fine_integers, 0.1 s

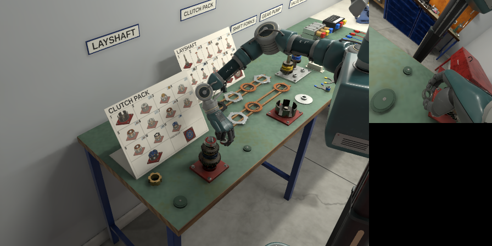R 454 -90 69, -1 0 -100, -94 35 1, 25, tips 15 27 124, 24 69 125, 6 67 125, -10 41 57, -22 41 52. Base. Camera 161 845 930, 35 -70 -62, -90 -44 -1
45445,-8977,6879,17863,-25821,-106,2526,1542,2738,12383,2368,6855,12497,635,6673,12498,-1019,4141,5678,-2166,4095,5154,0,0,0

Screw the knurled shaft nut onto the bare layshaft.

45404,-8939,12635,17847,-25801,-127,1025,1635,3941,12064,2274,6168,12312,628,6142,12336,-1045,4146,5676,-2151,4162,5080,6,0,-2
